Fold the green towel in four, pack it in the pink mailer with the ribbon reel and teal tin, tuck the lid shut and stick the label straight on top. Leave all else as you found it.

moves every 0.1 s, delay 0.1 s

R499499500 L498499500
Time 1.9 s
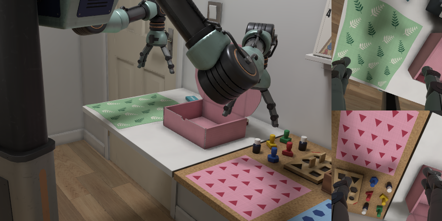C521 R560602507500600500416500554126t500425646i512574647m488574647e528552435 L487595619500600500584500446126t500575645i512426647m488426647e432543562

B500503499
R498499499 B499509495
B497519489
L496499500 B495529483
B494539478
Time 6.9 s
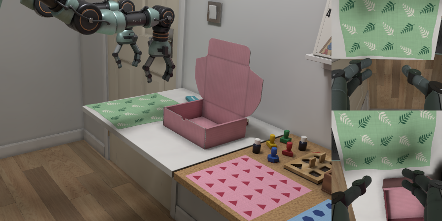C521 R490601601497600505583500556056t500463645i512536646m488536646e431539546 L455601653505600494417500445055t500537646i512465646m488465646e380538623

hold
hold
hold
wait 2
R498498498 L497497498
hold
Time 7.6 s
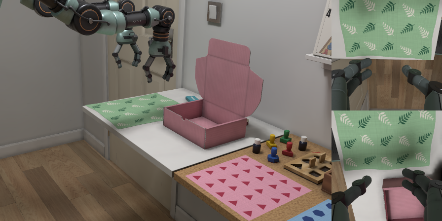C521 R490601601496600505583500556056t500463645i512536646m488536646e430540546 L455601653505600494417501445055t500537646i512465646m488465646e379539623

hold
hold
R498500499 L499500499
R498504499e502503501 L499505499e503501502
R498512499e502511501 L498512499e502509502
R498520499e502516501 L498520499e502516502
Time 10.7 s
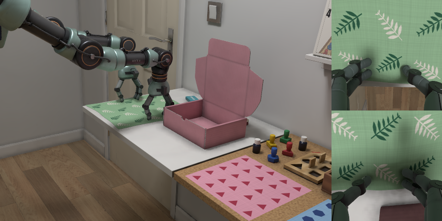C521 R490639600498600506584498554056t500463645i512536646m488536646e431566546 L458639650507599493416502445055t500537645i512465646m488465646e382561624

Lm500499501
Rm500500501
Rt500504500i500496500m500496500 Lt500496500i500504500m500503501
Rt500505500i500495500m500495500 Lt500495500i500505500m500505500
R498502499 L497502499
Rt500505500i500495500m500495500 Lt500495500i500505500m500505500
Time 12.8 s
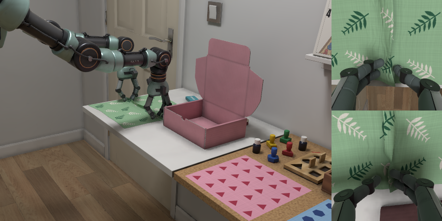C521 R490639600500600508584496554017t500481645i512512647m488519647e430569545 L457639650509599494417505445017t500519646i512489647m488482646e380566622

R499503499500500499500t500505500i500495500m500495500 L499503500501500498500t500494500i500505500m500504500
Ri500495500m500495500 Lt500495500i500505500m500504500
R498503499501500499500t500504501i500495500m500495500 L499503500501500499500t500495500i500505500m500504500
Rt500504501i500495500m500495500 Lt500495500i500505500m500504500
R498503499i500494500m500495500 Lt500495500i500505500m500504500
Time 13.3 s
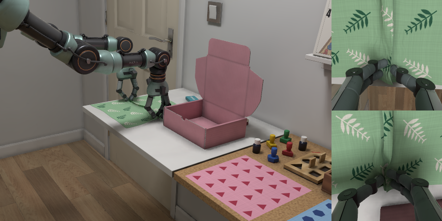C521 R490639600501600509584494554005t500487645i512506647m488513647e429570544 L457639650511599495417507445005t500513646i512495647m488487646e379568621

Rt500505500i500494500m500495500 Lt500495500i500505500m500504501
Rt500500499i500494499m500494500 Lt500495500m500504500
Ri500497499m500494500 Lt500494500m500505500
R499503499t500500499m500493499 Lt500498499m500506499
Rm500493499 Lm500506500
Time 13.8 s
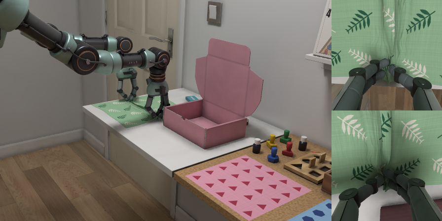C521 R490639600502600509584494554002t500486646i512504648m488507647e429570544 L457638650511599495417507445000t500511647i512496649m488492647e379568621

Rt500501500m500493499 L498503500m500506499
R498502499t500504499i500495498m500496499 Lm500506499
R497501498t500511496i500489496m500492496 L497502499t500495498i500505497m500504498
R497499498t500518492i500484492m500487493 L497500499t500488495i500510495m500508496
R498496498t500519491i500483492m500486493 L497497499t500481491i500515492m500513493
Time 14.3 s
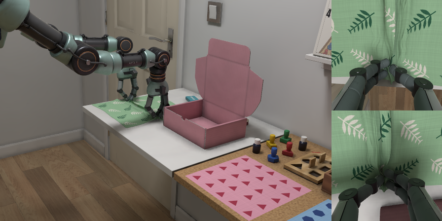C521 R490638600501600509584494554000t500487645i512503648m488504647e428571544 L458638650512599495417507445000t500512646i512497647m488495647e378568621

R499492499m500486492 L497492500t500480490i500517492m500514493
R499487499 L497488500
R498485499 L497485500
R498490499i500483491m500486493 L498490499
hold
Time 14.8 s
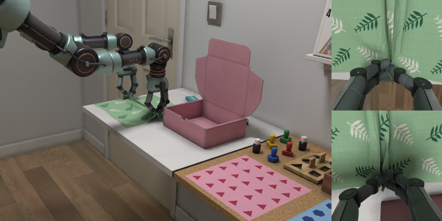C521 R490634600501600509584494554000t500487645i512503648m488504646e427572544 L457634650511599495417507445000t500510646i512498647m488497646e377570620

hold
L499499500
hold
hold
R499491498500501502500 L500491499500501501500
R499482497501502504500 L502482499501502502500
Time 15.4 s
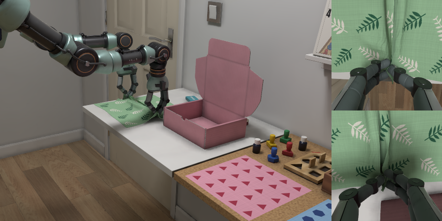C521 R490634600501600509584494554000t500487645i512503648m488504647e428571544 L457634650511599495417507445000t500510646i512498647m488497646e378569620

R500468496503505506500 L506468499501503502500
R499459494504507508500 L508458498502505501500
R499450492506509508500 L511449499503506499500
R498450490508511507500 L512449498503507497500
R497453488511516509500 L518452498504511493500
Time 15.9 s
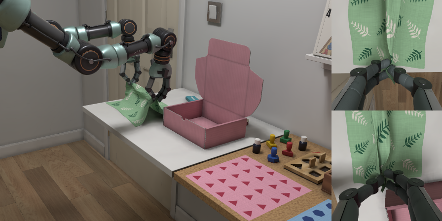C521 R490617598491599515589501545000t500487645i512503648m488504647e431570542 L461617650509600497413507451000t500510646i512498647m488497646e382564620

R497458485512522511500 L526457497505515490500
R497464482515528512500 L535464495506519486500
R496471480517532512500 L540470493506522482500
R494480481519534511500 L542479491506523479500
R493489484520535509500 L543487489506522477500
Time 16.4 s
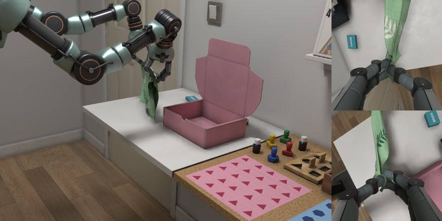C521 R489596590487588546599514501000t500488645i512503648m488504647e434579522 L479596648532595501407532483000t500510646i512499647m488497646e387555619

R492499487519533507500 L541498488505518477500
R492506490518530505500 L537506488504515478500
R494512494514522503500 L526513492503511484500i500515492
R495516497509513501500 L513517496502507490500
R493519501504505500500 L501519500500503496500
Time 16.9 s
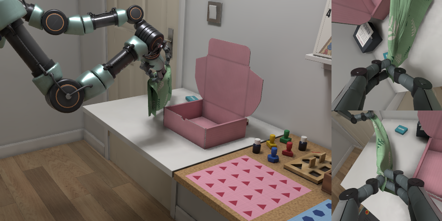C521 R487597585509570571587530460000t500488645i512503648m488504647e421591501 L499597643561579496422561512000t500510646i512500647m488498646e388554619

R489521503502500500500 L491521502500502501500
R480521506500497501500 L479521505499502505500
R470520508499494502500 L469520508497503508500
R463518510498493502500 L463519511496504510500
R461519510498493502500 L461518512495505511500
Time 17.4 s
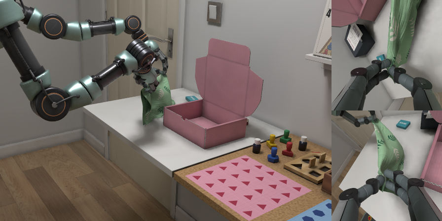C521 R479607587507569573587532462000t500488645i512503648m488504647e414595501 L493607645557581492420558514000t500510646i512500647m488498646e384560620

R461519511498493502500 L461519511495504512500
R463521510498492502500 L463520510495504512500
R467522509499493502500 L466522509496504511500
R469526507499494502500 L469525509496503510500
R472526507500495502500 L472526508496502510500
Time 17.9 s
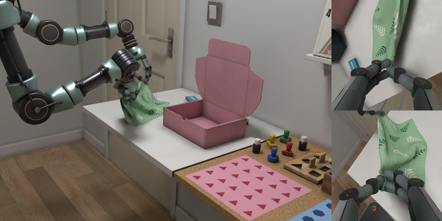C521 R458620592494571570590534473000t500488645i512503648m488504647e396599508 L472620650537590479410541516000t500510646i512500647m488497646e378566627

R474526507500495502500 L474526507496502510500
R476526506500496502500 L476525506496503509500
R478525505500496502500 L477523506497502508500
R482519504 L482517505498501506500
R487512503500498501500 L487511502499501504500
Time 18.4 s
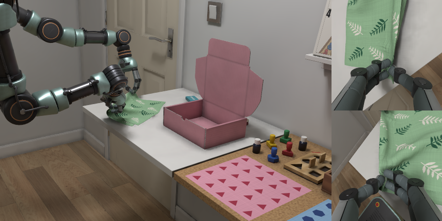C521 R446634595486571569591537480000t500488645i512502647m488504646e386600511 L459633654522593472405527517000t500510645i512500647m488497646e378563632

R494505501 L493504500499501502500
hold
hold
L498499499
hold
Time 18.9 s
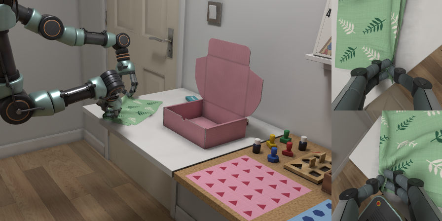C521 R443636595485571569591538481000t500488645i512502647m488503646e385600511 L457635654519594470405525518000t500510645i512500647m488497646e378561633

hold
hold
R500499500
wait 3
Rt500514493i500489493m500491495 Lt500486493i500510494m500507496
R498498500t500497499i500508499m500509500 Lt500504499i500490500m500489501
R497498500501500500500t500477501i500528500m500527501 L497498500t500525501i500468501m500473502
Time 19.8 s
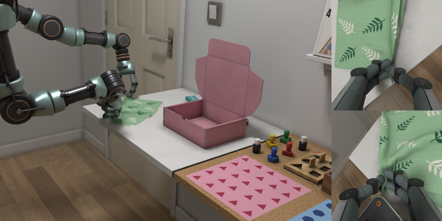C521 R443636595485571569591538481000t500488644i512503647m488504646e386600511 L457635654519594470405525518000t500510645i512498647m488496645e378561633

R497498501t500470501i500535500m500532501 L496498500t500532500i500462500m500467501
R496498501t500473501m500527501 L495498500t500529501
R496497501i500519499m500520499 L495497499t500515499i500482498m500481499
R495496500m500517499 L495494500i500492499
R496493500m500516499 L495491500
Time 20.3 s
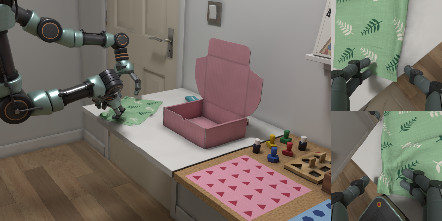C521 R442634596485570570591538481062t500458646i512539647m488536646e384600512 L455635654519594470405525518064t500542646i512460647m488461647e376565632

R496486501m500513499 L495484500501499501500
R498481503499498499500m500506500 L494480499500498501500
R508481509497492496500m500497501 L497480498500493502500
R520485516494485494500m500494501 L499485497500488504500
R537490523491477490500 L504491493499482507500
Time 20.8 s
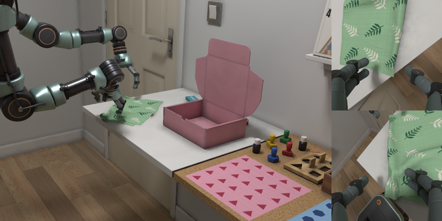C521 R444627600481574565594533489068t500458646i512541647m488544647e390598519 L454626654519594473403522509066t500542645i512459647m488459646e374569630

R549494526489472487500 L508496489499477508500
R552495525488471484500 L511499484499476508500
R551494522488471482500m500499500 L511499480500476508500
R543496519488474482500 L509498480500477508500
R536497517489476483500 L506498483499478507500
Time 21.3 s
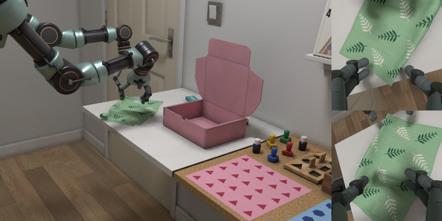C521 R469626612478590537594509533067t500458646i512541647m488542647e419580541 L459626647515596478406508468066t500542645i512459647m488459646e378567624

R527498515489478485500 L504498487499480506500
R519498511491483489500 L502499492499484505500
R509499506494490493500 L500498495499489503500
R502499501498496497500
hold
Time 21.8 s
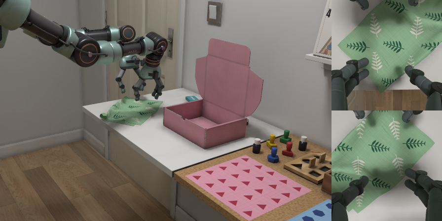C521 R479625617486597521583500556066t500458646i512541647m488541647e428565550 L461626643513597480416500446066t500542645i512459647m488459646e380566622

hold
hold
hold
L499499500
L499499500
L499499500
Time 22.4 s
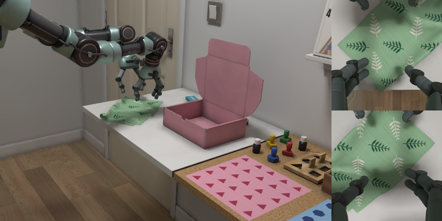C521 R478625617486597521583500556066t500458646i512541647m488541647e428565550 L461626643513597480416500446066t500542645i512459647m488459646e380565622

hold
hold
B500499500
B500495504
B499487511
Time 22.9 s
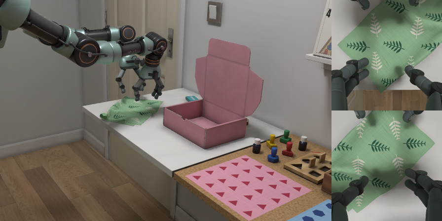C521 R478625617486597521583500556066t500458646i512541647m488541647e428565550 L461626643514597480416500446066t500542645i512459647m488459646e380565622

B498478520
B497469528
B496460535
B496452542
B496445549
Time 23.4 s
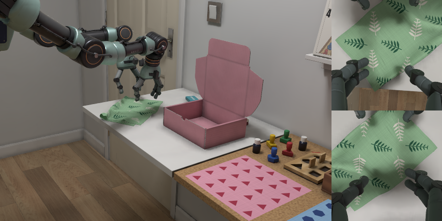C521 R478625617484597519576500564066t500458646i512541647m488541647e435565545 L458626641516597481422500437066t500542645i512459647m488459646e380565611

B496439555
B496434559
B497430562
B497429563
B496428565
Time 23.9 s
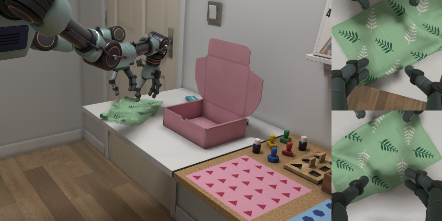C521 R477625617480597516561499579066t500458646i512541647m488541647e451565537 L453626636519597485437500422066t500542645i512459647m488459646e383565591

B496428565
B496428564
B496431561
B496435559
B497440554
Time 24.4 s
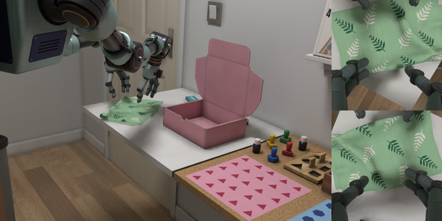C521 R477625616477597511542500591066t500458646i512541647m488541647e468565533 L449626629522597490456500410066t500542645i512459647m488459646e390565570

B497444550
B497452543
B497460536
B497468529
B497477521
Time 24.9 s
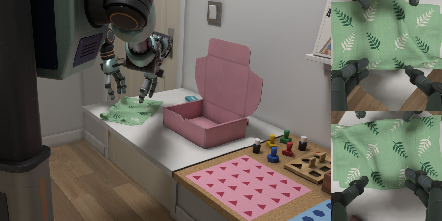C521 R477625616476597507528500596066t500458646i512541647m488541647e481565532 L447626625523597493470500404066t500542645i512459647m488459646e398565557

B498486513
hold
hold
R498506500501501500500 L499506500501499499500 B500500500
R499514501502502501500 L502514499
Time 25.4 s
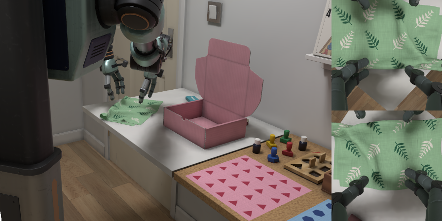C521 R476626616476597507526499597066t500458646i512541647m488541647e482565532 L446627625524597494473501404066t500542645i512459647m488459646e399565555

R501522501503503502500 L505521497502498499500
R502524502504503503500 L506523498
R501522500 L503521498
R499515500501501501500 L500514499501499500500
R499508499 L499508499
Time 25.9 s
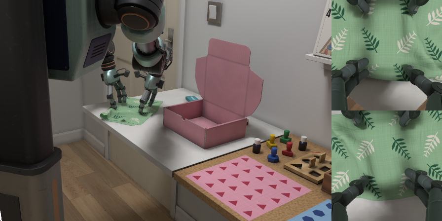C521 R476638618473595512529497596066t500458646i512541647m488541647e484565533 L448638625525597496475503403066t500542645i512459647m488459646e400563556

R499504498 L499504498
L499500498
R499501497500500500500
hold
hold
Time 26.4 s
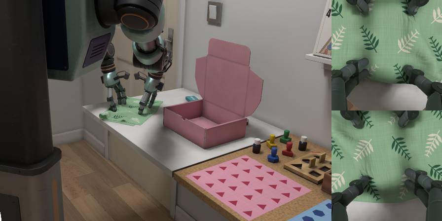C521 R476638618473595513530496595066t500457646i512541647m488541646e485564533 L448639625525597497476503403066t500542645i512459647m488459646e400562557

Rt500504500i500496500m500496500 L499501498t500496500i500504500m500504500
R499501497500500500500t500505500i500495500m500495500 Lt500495500i500505500m500505500
Ri500495500 L499502498
Rt500505500i500495500m500495500 Lt500495500i500505500m500505500
R499502497500500500500t500505500i500495500m500495500 L498502497501500499500t500495500i500505500m500505500
Rt500505500i500495500m500495500 Lt500495500i500505500
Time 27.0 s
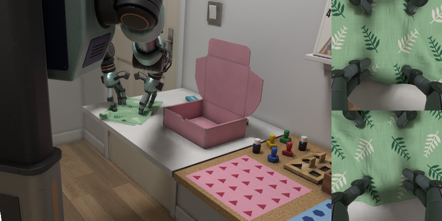C521 R476638618473595513530495595057t500462646i512535647m488538646e484565533 L448639625525597497476504403058t500538645i512465647m488462646e400563557

Rt500505500i500495500m500495500 Lt500495500i500505500m500505500
R500502497500500500500t500505500i500495500m500495500 Lt500495500i500505500m500505500
Rt500505500i500495500 Li500505500
R500502497501501499500t500505500i500495500m500495500 L499502499501499500500t500496500i500505500m500505500
Rt500505500i500495500 L499502498t500496500i500505500
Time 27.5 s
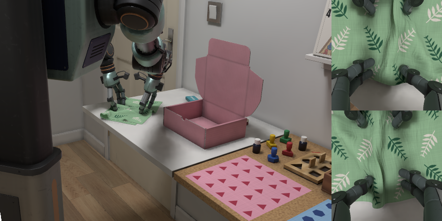C521 R476638618473595514530494595046t500468646i512528647m488533646e484566532 L448639625526597498476505403046t500533645i512472647m488468646e399564556

Rt500505500i500495500m500495500 L499502497501500500500t500496500i500505500m500504500
R499502498501500500500t500505500i500495500m500496500 L499502498502500500500t500496500i500505500m500504500
Rt500505500i500495500m500496500 Lt500496500i500505500m500504500
R499502498501500499500t500505500i500495500m500496500 Lt500496500i500505500m500504500
R500502498502501499500t500505500i500495500m500496500 L500502499501500499500t500496501i500505500m500504501
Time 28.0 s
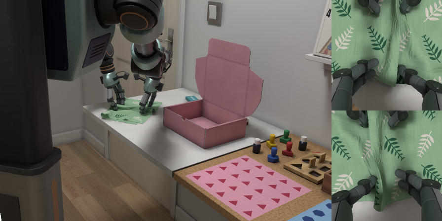C521 R476638618474595516531493595033t500475645i512521647m488528646e483568530 L448639625526597500476506403036t500529645i512479647m488473646e399566554

Rt500504500i500495500m500496500 L500502499502499499500t500496501i500505500m500504501
R499502498502501500500t500504500i500495500m500496500 L499502498t500496500i500505500m500504500
R499502499502500499500t500504500i500495500m500496500 L499503498502500500500t500495500i500505500m500506500
R499502498502500499500t500504500i500495500m500496500 L499503498503500499500t500495500i500505500m500506500
R500502498503501499500t500504500i500495500m500496500 L499502498503499499500i500505500m500506500
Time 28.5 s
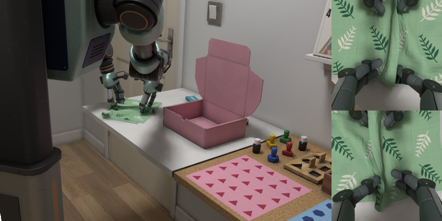C521 R476638618475595519532489594021t500481645i512514647m488523646e482572528 L448638625526596503477509403023t500523645i512485647m488478647e399570551

R500502498503501499500t500503501i500495500m500495500 L499502498503499499500t500497501i500505500m500506500
R500502499502501499500t500503501i500495500 Lt500497501i500505500m500506500
Rt500503501i500495500m500495500 L500503499502500500500t500496501i500505500m500506500
R499502499501500499500t500504500i500495500m500495500 Lt500496501i500505500m500506500
Rt500504500i500495500m500495500 Lt500496501i500506500m500506500
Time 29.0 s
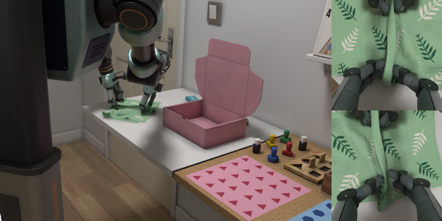C521 R476638618476594523533486593009t500486645i512508647m488518647e481574525 L448638625527596507478513403009t500516645i512492647m488486647e399573549

Rt500504500i500494500m500495500 Lt500496500i500506499m500507499
Rt500504501i500494500m500495500 L500503498t500495500i500506499m500507499
Rt500504500m500495500 Lt500497500i500505499m500507499
Rt500503500m500494500 Lt500499500m500507499
Rt500500499m500494499 L500503498m500508499
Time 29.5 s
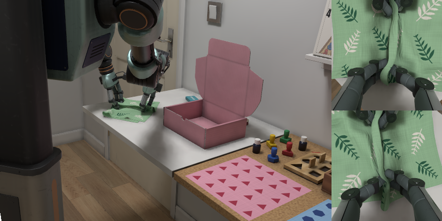C521 R476638617477594524532485593002t500490646i512505649m488512647e481575525 L448638625527596507478514403003t500513646i512495648m488491648e399573549

R500502499m500493499 Lt500495498i500505498m500505498
R500502498m500493499 Lt500488495i500510495m500510495
R500501498 L499502497t500481491i500515492m500514492
R500500497m500494499 L499501497t500479490i500516491m500516492
R500499497t500507497i500492496m500494497 L499499498i500516492m500514493
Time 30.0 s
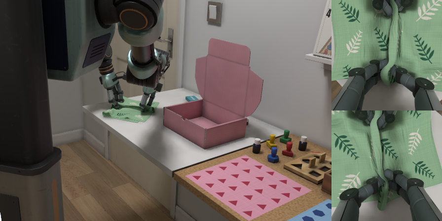C521 R476638618477594524532485593001t500487646i512503648m488507647e481575525 L448638625527596507478513403000t500512645i512497647m488495646e399573548

R500495498t500514494i500487493m500490495 L499495498t500481491
R500491498t500520491i500483491m500486493 L500491498
R500487498 L500488498
R499486498t500518491 L499486498
R499490498 L499490499
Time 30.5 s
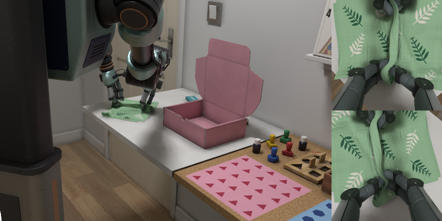C521 R476634617477594523532485593000t500490645i512502648m488504645e480576524 L448634624527596507478513403000t500511645i512496647m488495646e399574547

L499495499
hold
hold
hold
R500492498498499501500 L499492498498501500500
R499484498496498503500 L499484497496502499500
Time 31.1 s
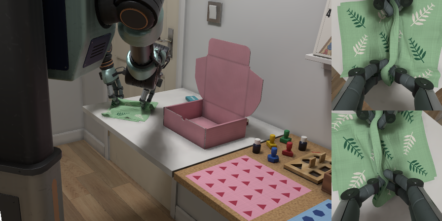C521 R476633617476594523532485593000t500489645i512502648m488504645e480576524 L448633624527596507478513403000t500511645i512496647m488495646e399574547

R499472497496497505500 L499472497494503498500
R498463495496497506500 L499463495494504496500
R498455493499497505500 L498455493497504494500
R497453491504497504500 L497453491500504492500
R496452487510497504500 L495451488504503489500
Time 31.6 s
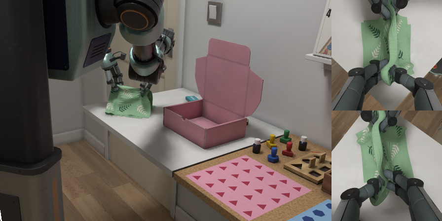C521 R475614615467593518528491596000t500489645i512502648m488504645e482573526 L448614622535594498473509404000t500511645i512497647m488495646e398573549

R496449484514496505500 L494449485507503486500
R495450481517494506500 L493451482510504483500
R495454481518494507500 L493454482511505483500
R496465485514495506500 L494465486509504486500
R498476490510496504500 L496476490506503490500
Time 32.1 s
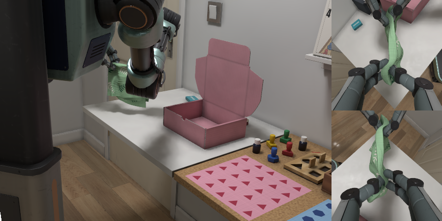C521 R473590607456581539522468592000t500490645i512502648m488504645e482582517 L445590614559580510472532410000t500511645i512496647m488495646e392582541

R499489495 L498489496
R499496498
R500499499500500500500
R500499499
hold
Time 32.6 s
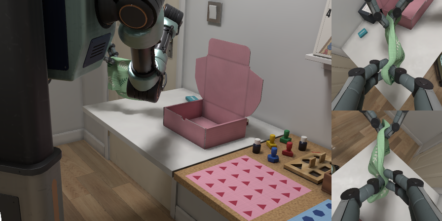C521 R473587606454578541521465591000t500490645i512502648m488504645e482583516 L445588614562578511472535411000t500511645i512496647m488495646e391583541

hold
hold
hold
hold
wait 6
B500501496
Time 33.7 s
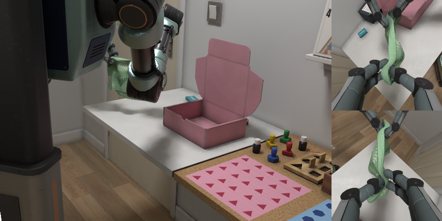C521 R473587606454578541521465591000t500490645i512502648m488504645e482583516 L445588614562578511472535411000t500511645i512496647m488495646e391583541

B502502487
B503505473
L500499499 B505507460
B506510449
B508511440
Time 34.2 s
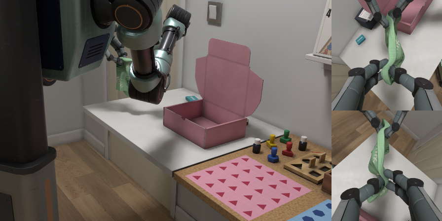C521 R485587602458578546531465588000t500490645i512502648m488504645e485583512 L459588612563578504462535414000t500511645i512496647m488495646e397583546

B509512433
B510513426
B510514422
B510514419
B510514418
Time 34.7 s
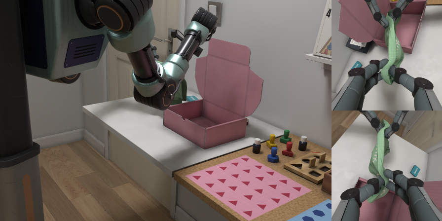C521 R515587587472578555553465577000t500490645i512502648m488504645e491583500 L492588604561578488441535427000t500511645i512496647m488495646e415583556

B510514421
B509514426
B508512435
B507510442
B506509452
